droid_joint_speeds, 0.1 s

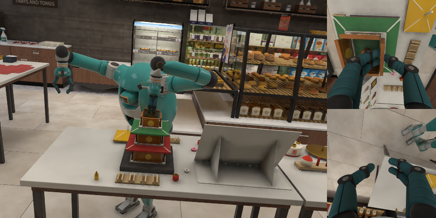R joints 111 76 -62 106 107 -103 -90, 472 -232 213, 0 0 -100, -85 53 0, 31, tips 0 -24 145, 12 23 146, -12 24 146. L joints 116 112 -70 116 -66 99 -108, 384 398 240, 6 -3 -100, -78 -62 -3, 3, tips 0 12 145, 12 -9 146, -12 -8 147. Torso joints 411. Base. Camera 1332 1192 678, -75 -57 -32, -63 78 8

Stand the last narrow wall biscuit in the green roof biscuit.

[0.00, 0.00, 0.00, 0.00, 0.00, 0.00, 0.00, 0.75, 0.000, 0.000, 0.000, 0.000, 0.000, 0.000, 0.000, 0.000, 0.000, -0.03, 0.04, -0.01, 0.04, -0.01, -0.04, -0.01, 1.00, 0.000, 0.000, 0.000, 0.000, 0.000, 0.000, 0.000, 0.000, 0.000, 0.000, 0.000, 0.000, 0.00]
